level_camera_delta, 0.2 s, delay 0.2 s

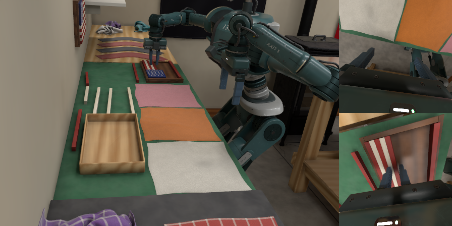R -43 495 1632, 0 100 0, 98 0 20, 21. L 211 362 936, 0 100 0, -17 0 99, 110. Base. Camera 535, 3 43 90, 100 -8 0

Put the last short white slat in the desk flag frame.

R500489500500500500503
